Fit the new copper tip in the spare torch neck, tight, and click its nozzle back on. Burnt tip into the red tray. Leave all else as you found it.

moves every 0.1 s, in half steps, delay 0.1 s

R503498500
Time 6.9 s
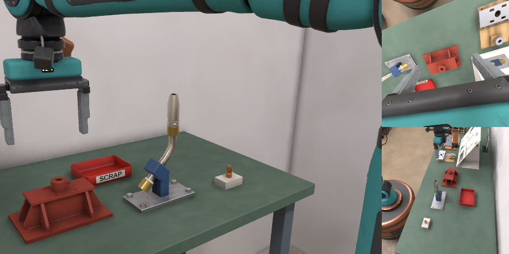C517 R440557406500600500418500443110

R508494503502500501500
R515488510503502502494
R530474523508504503500
R549462538511506505494
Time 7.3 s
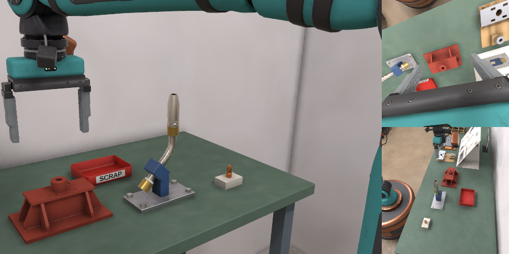C517 R442555407499600502417500444104

R567450555516506508500
R582442566520508509494
R590442575521508511500
R595448579524510510493
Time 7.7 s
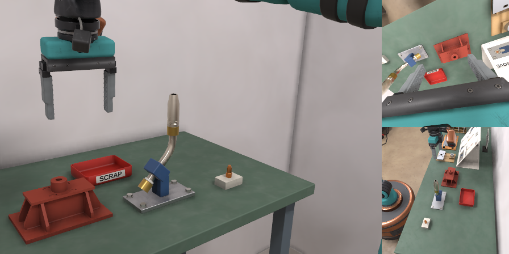C517 R455546418494599512415501448092

R599460582523510512500
R603468582524510512493
R605476585524510512500
R604480585527510513495
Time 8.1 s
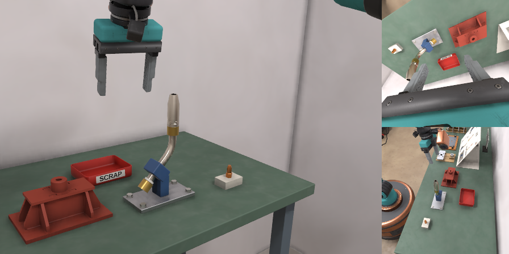C517 R473540433487596526412501453078

R599486584526510513500
R593492581522510511497
R577500571519508510500
R557506558515506508500
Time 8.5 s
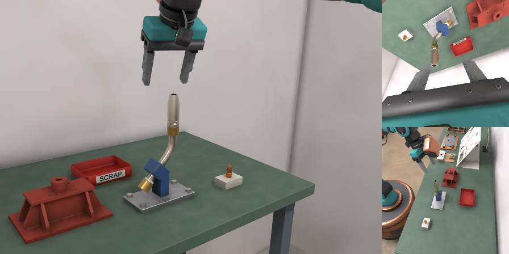C517 R489538448482590540409500458070

R536512538511504504500
R517514523
R504510509
hold
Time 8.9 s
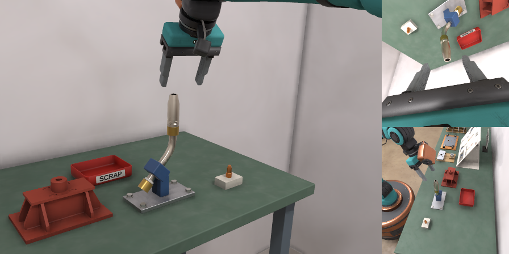C517 R494541454481588544408500460070

R500500500
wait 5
R501496496
hold
hold
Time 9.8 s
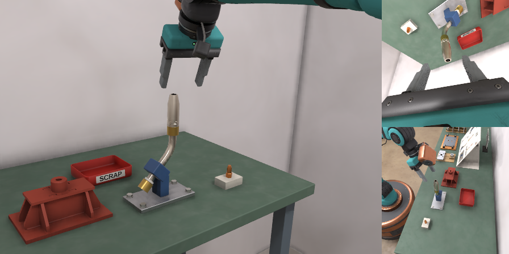C517 R494541454481588544408500460070

hold
R501498498501500502500
E509505
E532516
E565533
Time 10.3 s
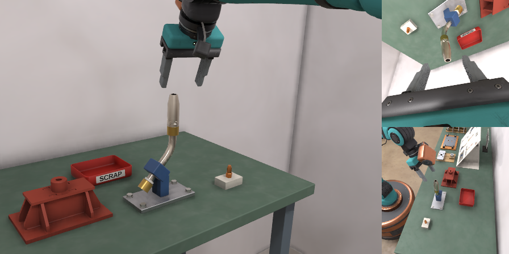C517 R494541453480588544408500460070

E600551
E629566
E645574
E646575
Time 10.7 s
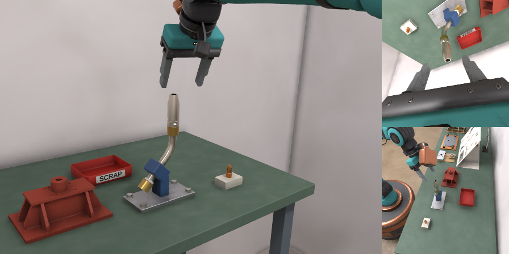C517 R494541453480588544408500460070

E632568
E605554
E569535
hold
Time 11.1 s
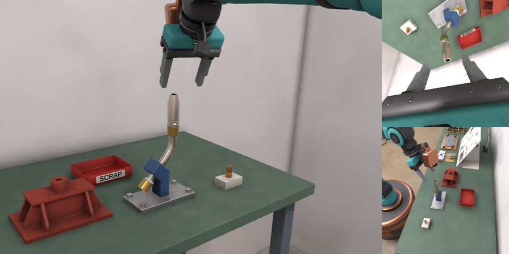C517 R494541453480588544408500460070

hold
hold
hold
hold
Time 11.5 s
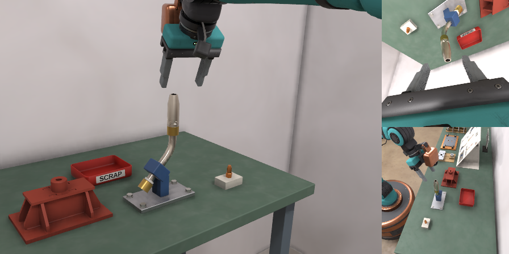C517 R494541453480588544408500460070

hold
R499506502500500500497
R495516507500500500488
R492534514
R489546521500500500491
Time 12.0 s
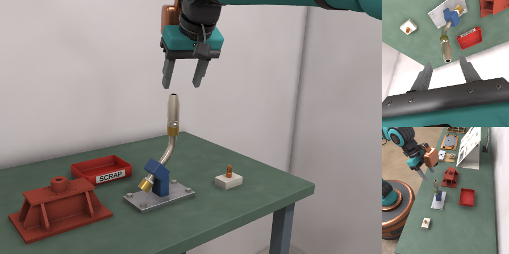C517 R493543454480588544408500460058

R487558525
R484560528500500500495
R484560526
R488552523
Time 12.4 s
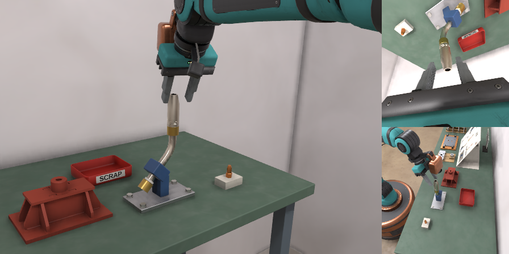C517 R491553459481588544408500460044

R490540518
R494530513
R496520509
R498512506
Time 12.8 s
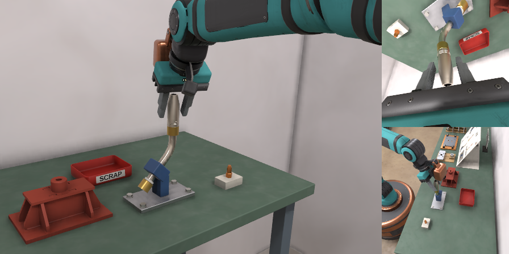C517 R489561463481588544408500460044

hold
hold
R501498498
R501498498502498501460
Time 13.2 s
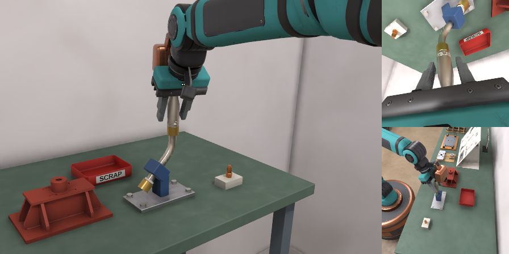C517 R489562464481588544408500460044

R501498498500498500460
R501498498500500500469
hold
hold
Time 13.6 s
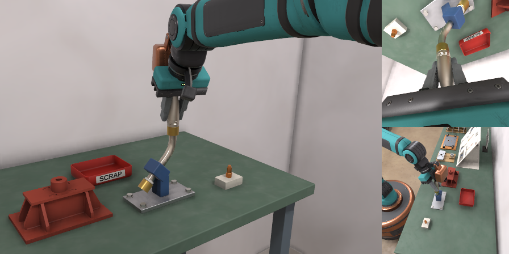C517 R488562464480588544408500460026

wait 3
R501494498
R501488498
R501476498
R501460498
R501438498
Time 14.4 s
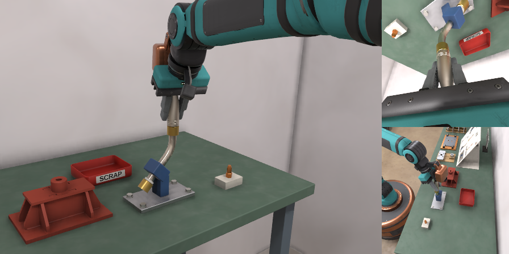C517 R488560464481588543408500460026

R502424496
R503422497
R508420497
R523428497501502498500
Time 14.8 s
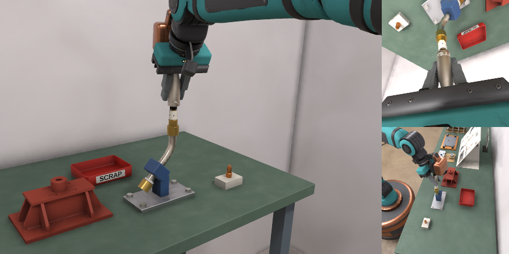C517 R489547463480588544408500460026

R544442495501504498500
R567472492501506498500
R578500490500508500500
R577538491500510500500
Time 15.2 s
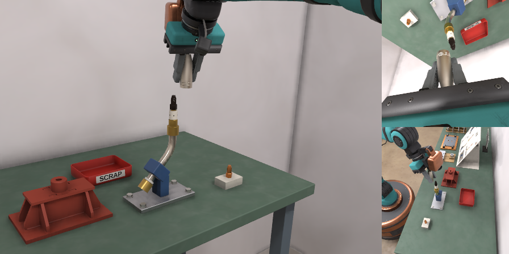C517 R499541462482588545407500463026

R569566494500510500500
R556594494501510498500
R546608496501510498500
R536616494501510498500
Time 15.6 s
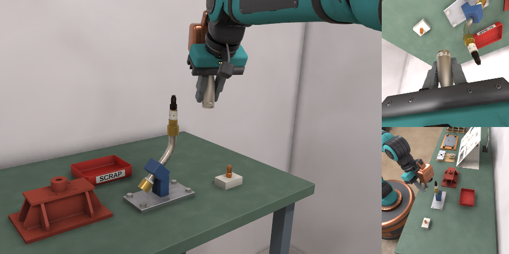C517 R510556462485588546405500468026

R534618492500508500500
R529620486500508500500
R524618482500508500500
R518612482500508500500
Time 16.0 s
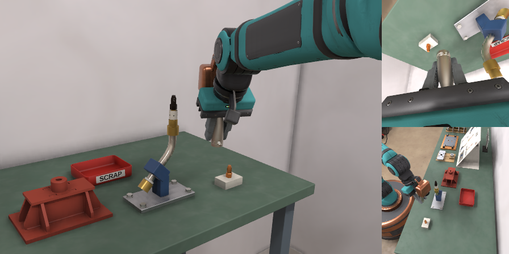C517 R515578460487588547404500474026

R512604485500506500500
R509590488
R506572491
R504548493
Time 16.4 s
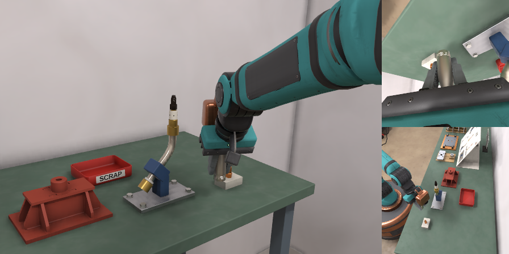C517 R517595458489588547403500476026

R501528496
R500512498
hold
hold
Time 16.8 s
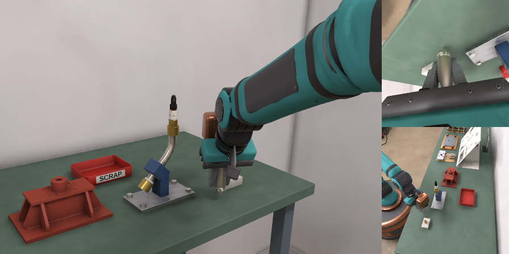C517 R517599458489588547403500476026

hold
R500504498
R500514498
R500524498
R500526498
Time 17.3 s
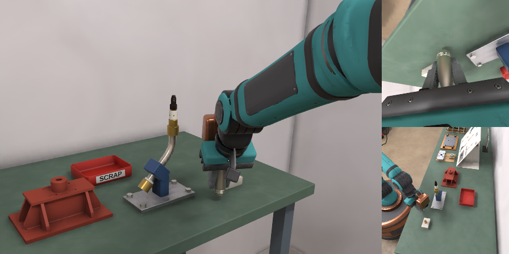C517 R517602458489588547403500476026

R500520498
R500512498
hold
R500500498
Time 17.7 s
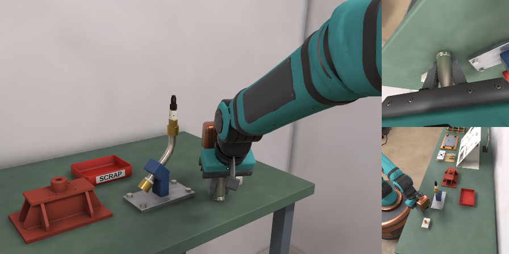C517 R517605458488588547403500476026

hold
hold
R500500498500502500520
hold
hold
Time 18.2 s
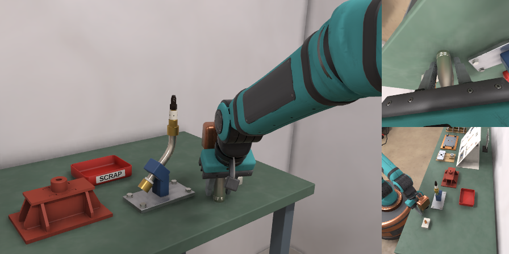C517 R517605458489588547403500477046

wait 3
R501488494
R502478490
R504458482
R506442477500502502500
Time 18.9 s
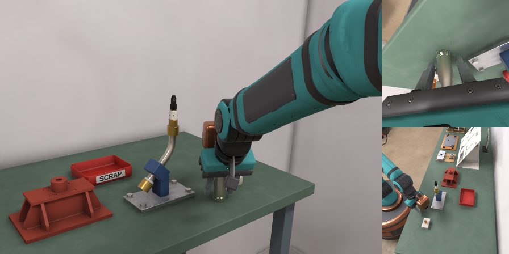C517 R517603457489588547403500477046

R505428472497512505500
R500420473493524513500
R492424482486542519500
R486428489482558525500
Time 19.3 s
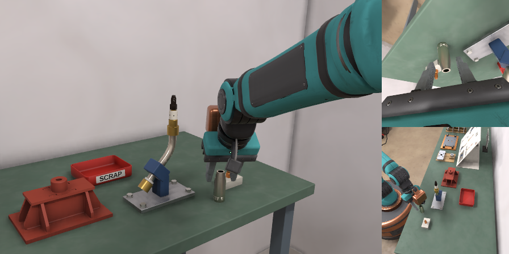C517 R518591453489588546401495486046

R480436498477572530500
R476438500476580530497
R474438501475584529500
R474436503476586527500
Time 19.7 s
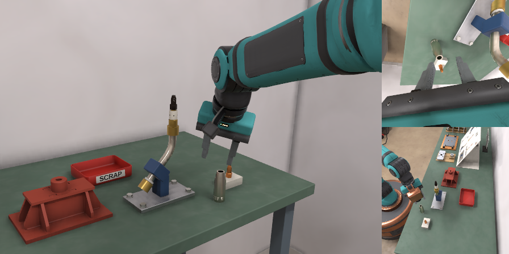C517 R514579452491592537408478532043

R471432504476586525500
R468428506475586525500
R465424506477588522500
R464424508477588520497
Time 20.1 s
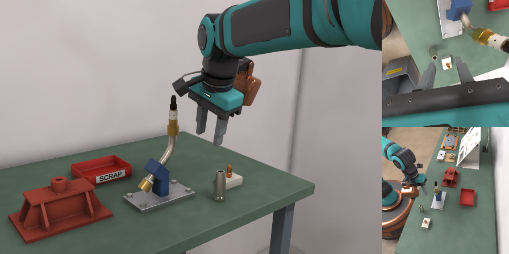C517 R509567453494596527442474577043

R461424509478590517500
R463428510478590514500
R461436512478590513500
R462442514479590510500
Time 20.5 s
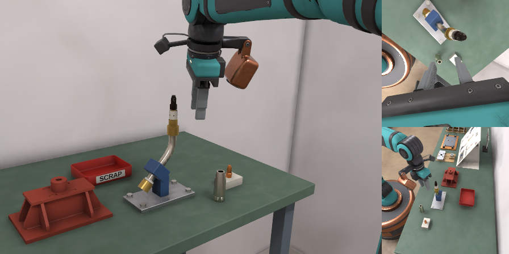C517 R502554455496598517496483598040

R460448517480592507500
R460454517481590505500
R461464517484584503500
R467476514485572501500
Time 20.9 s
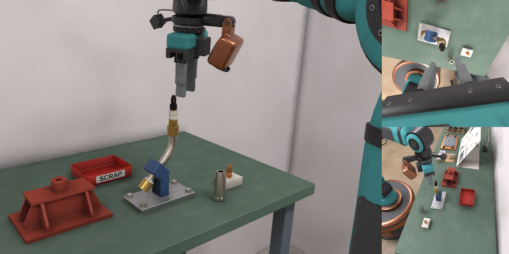C517 R495545458499600506550495586040

R475492509490556499500
R484504506492538499500
R493512501497520500500
R499512499
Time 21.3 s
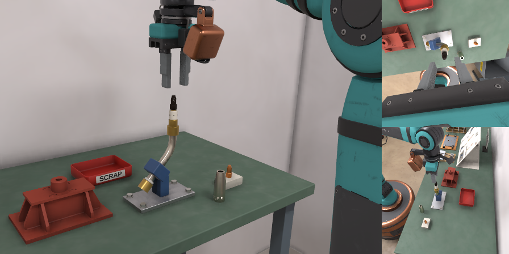C517 R490544460500600500576500565040

R500510497
hold
hold
hold
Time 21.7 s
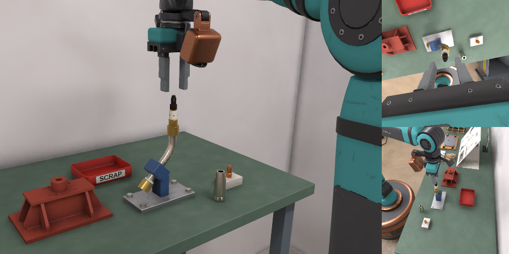C517 R490545460500600500577500564040

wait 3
R501506498500500500495
R501516498500500500488
R501528498
R500534497500502500500
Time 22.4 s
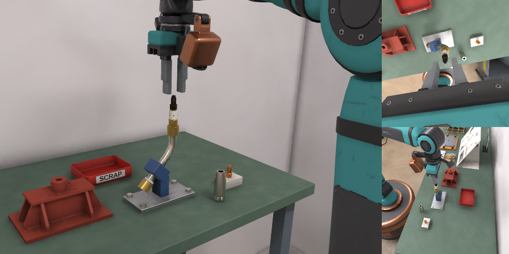C517 R490548460500600500577500564028

R500536497
R500532497
R501522498
R501514498500500500497
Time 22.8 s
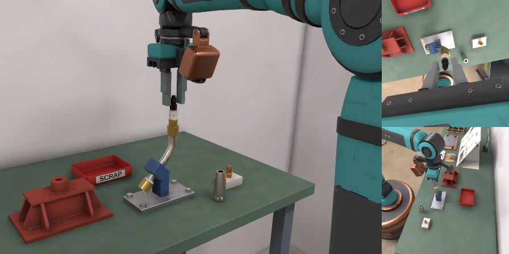C517 R490554460500600500577500563028

R501506498500500500497
R500500497
hold
R500496497500500500475
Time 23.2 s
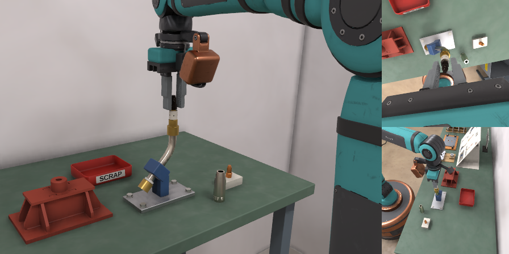C517 R490555460500600500577500563025

hold
hold
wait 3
R501498498502458501500
R501498498502414501500
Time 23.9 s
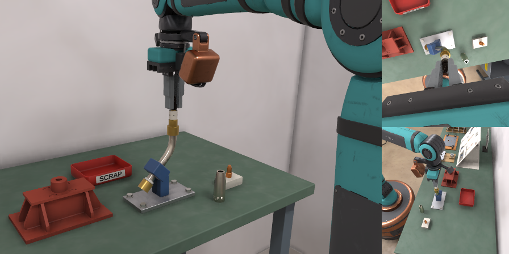C517 R490555460500600500577500564013

R501498499500378500500
R502498499500370500500
R501498497500368500500
R499498498500368500500
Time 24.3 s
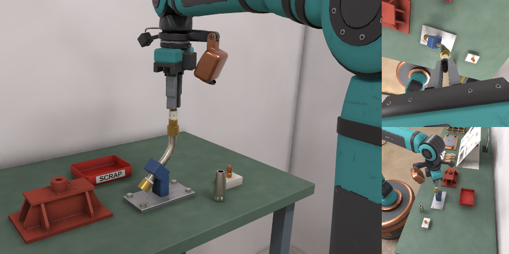C517 R490555460500600500516500599013

R500498498500366500500
R500498498502366500500
R501498498502366501500
R501498498500366500500
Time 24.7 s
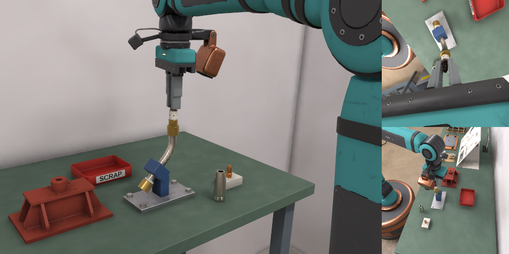C517 R490555460500600500437500578013

R501498499500366500500
R501498497500366500500
R501498497501368502500
R502498498500368502500
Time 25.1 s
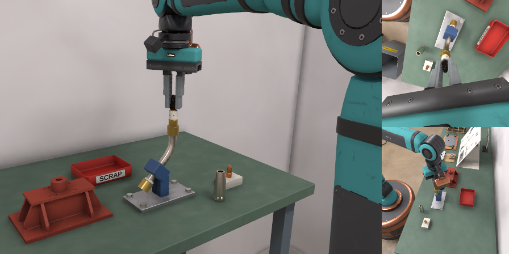C517 R490555460500600500400500505013

R502498498500366502500
R501498498500366500500
R501498498500366500500
R501498498500366500500
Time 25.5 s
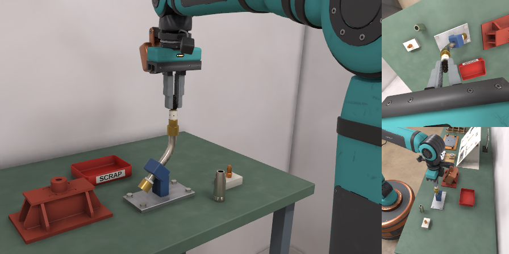C517 R490555460500600500429500429013

R502496499500366500500
R501496497500366500500
R501496498500368500500
R502496498500368500500
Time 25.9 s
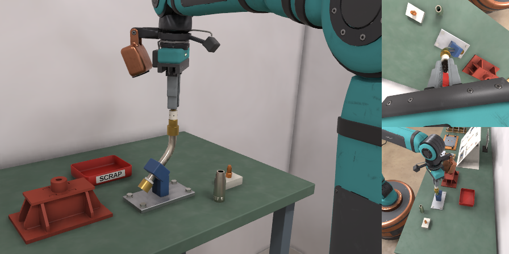C517 R490555460500600500505500400013

R502496498500366500500
R503496499500366500500
R501496498500366500500
R501496499500368500500
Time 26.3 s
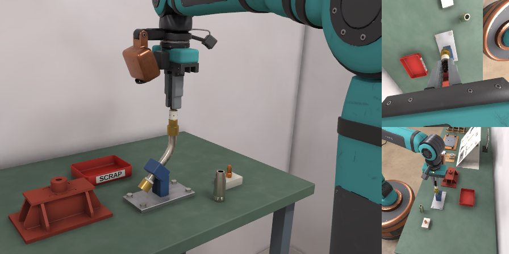C517 R490555460500600500577500437013

R502496499500370500500
R502496499500382500500
R502496500500420500500
R502498498500462500500
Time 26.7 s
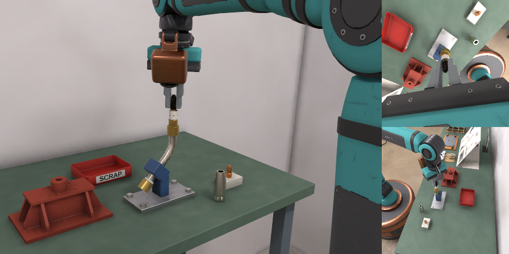C517 R490555460500600500600500509013

hold
hold
hold
R500498498500500500515
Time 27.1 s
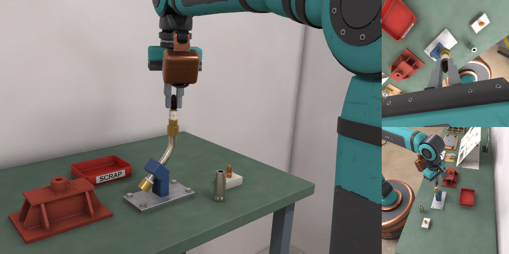C517 R490555460500600500598500519013

R500498498500500500509
hold
hold
R500496498500520500500
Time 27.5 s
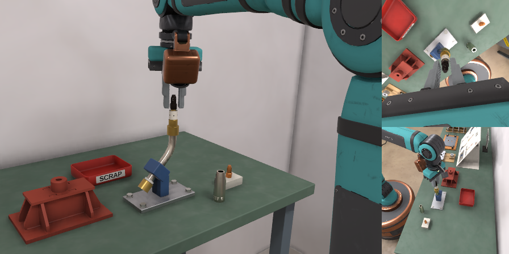C517 R490555460500600500598500519022

R500496498500554500500
R500498498500590500500
R502498498500614500500
R502498498500626500500
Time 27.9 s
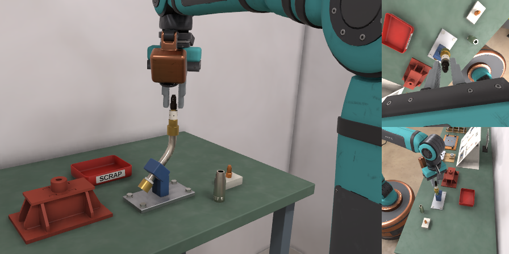C517 R490555460500600500596500473022

R501498498500632500500
R499498498500634500500
R499498498500634500500
R501496498500634500500
